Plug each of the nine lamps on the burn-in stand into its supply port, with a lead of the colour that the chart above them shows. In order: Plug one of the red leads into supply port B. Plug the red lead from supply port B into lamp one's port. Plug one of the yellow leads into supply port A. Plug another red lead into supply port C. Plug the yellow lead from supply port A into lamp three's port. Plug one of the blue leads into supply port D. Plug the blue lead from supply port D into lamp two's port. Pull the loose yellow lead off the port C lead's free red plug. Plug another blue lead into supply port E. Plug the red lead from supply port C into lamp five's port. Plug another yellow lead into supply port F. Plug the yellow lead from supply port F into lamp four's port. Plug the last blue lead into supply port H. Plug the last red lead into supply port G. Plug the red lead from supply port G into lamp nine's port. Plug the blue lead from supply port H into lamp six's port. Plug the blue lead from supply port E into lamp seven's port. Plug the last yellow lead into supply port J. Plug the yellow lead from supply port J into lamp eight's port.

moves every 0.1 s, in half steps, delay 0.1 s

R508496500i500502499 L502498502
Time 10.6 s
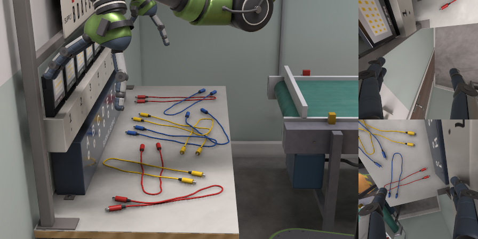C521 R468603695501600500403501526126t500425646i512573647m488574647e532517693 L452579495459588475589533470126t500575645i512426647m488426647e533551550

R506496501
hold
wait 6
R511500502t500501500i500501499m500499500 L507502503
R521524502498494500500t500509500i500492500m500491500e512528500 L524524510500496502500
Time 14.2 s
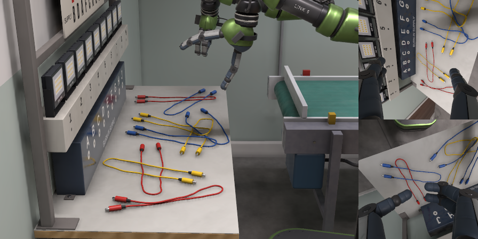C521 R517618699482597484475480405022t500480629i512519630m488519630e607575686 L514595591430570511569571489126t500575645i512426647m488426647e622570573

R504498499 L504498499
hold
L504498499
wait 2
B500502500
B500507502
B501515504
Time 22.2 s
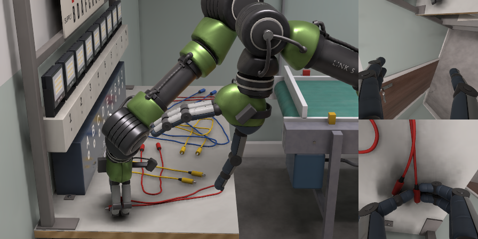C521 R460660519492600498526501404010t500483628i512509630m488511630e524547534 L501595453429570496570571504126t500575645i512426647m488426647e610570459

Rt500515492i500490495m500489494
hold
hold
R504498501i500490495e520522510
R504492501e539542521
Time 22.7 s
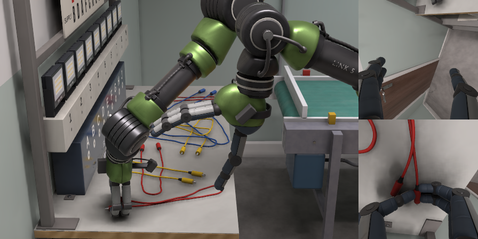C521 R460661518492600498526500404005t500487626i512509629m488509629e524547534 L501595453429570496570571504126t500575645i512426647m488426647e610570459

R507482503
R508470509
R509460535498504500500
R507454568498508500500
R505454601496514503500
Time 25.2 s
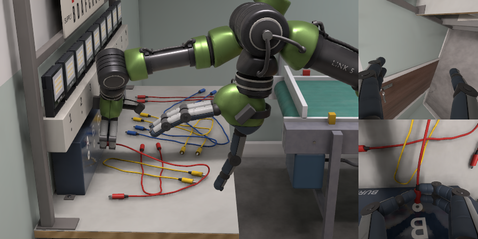C521 R449643570488599494504495400005t500488626i512509629m488509630e540565563 L500595453429570496570571504126t500575645i512426647m488426647e610570459

R484494501
R482494501
R480494502t500512493i500489494m500488493
hold
hold
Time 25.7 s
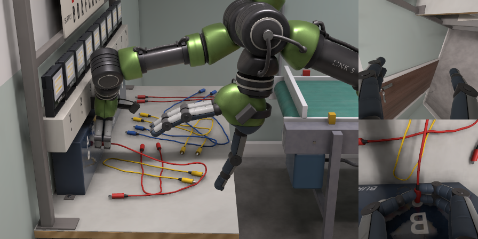C521 R446643570488599495504495400004t500488626i512509630m488509630e536563563 L501595453429570496570571504126t500575645i512426647m488426647e610570459

R490496502
hold
hold
R494496501
Rt500512493
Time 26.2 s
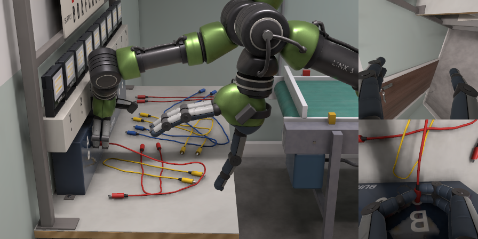C521 R445643570488599495504495400004t500488626i512509630m488509630e535562563 L501595453429570496570571504126t500575645i512426647m488426647e610570459

R500496500t500509495i500492495m500492495
R504496499t500501500i500501499m500501498
R506496501t500493503i500509501m500509500
Rt500491503i500510501m500510501
Rt500491503i500509501m500509501
R504496499t500496501i500504500
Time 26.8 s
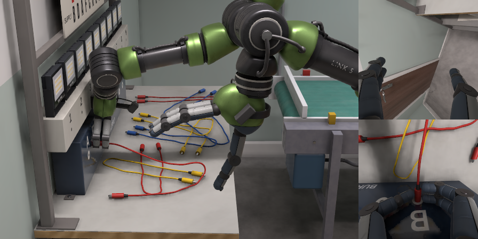C521 R446643570488599494504495400016t500483628i512516630m488515630e536563563 L500595453429570496570571504126t500575645i512426647m488426647e610570459

R510488500m500501500
R518476499
R526474487
R531478470500500498500
R533496439
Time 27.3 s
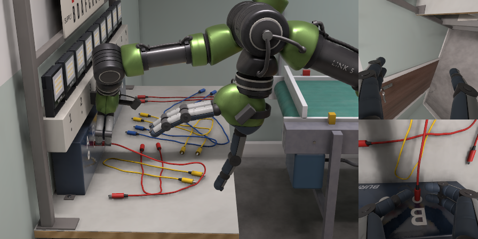C521 R448640570488599495504495400024t500479630i512520631m488519630e540565563 L501595453429570496570571504126t500575645i512426647m488426647e610570459

R534516410501502496500
R534530390
R534538380501502496500
R533538384501502496500
R531534392
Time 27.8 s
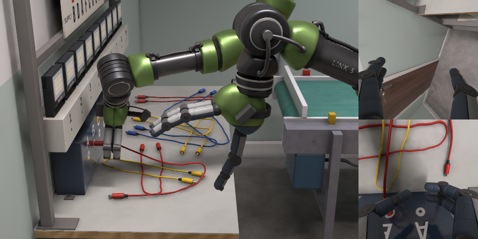C521 R455643551490599496503496400024t500479630i512520631m488519630e543566557 L501595453429570496570571504126t500575645i512426647m488426647e610570459

R526526414500502498500
R522520435500502498500
R513512461
R506506480
hold
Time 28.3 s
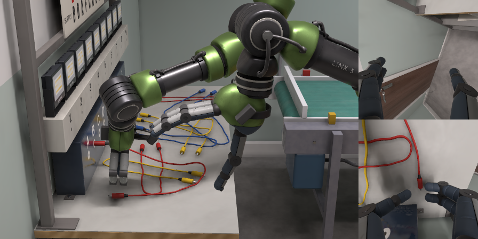C521 R461649533491600497502497400024t500479630i512520631m488519630e540563549 L501595453429570496570571504126t500575645i512426647m488426647e610570459

R502498500
hold
hold
R502512502
R502526502500498498500
R500536502
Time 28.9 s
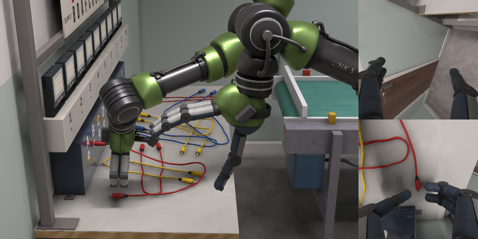C521 R461650532492600496502496400024t500479630i512520631m488519630e540563549 L501595453429570496570571504126t500575645i512426647m488426647e610570459

R500536502
R502532502
R502526502
R502522502
R502520502t500504500i500496500m500496500
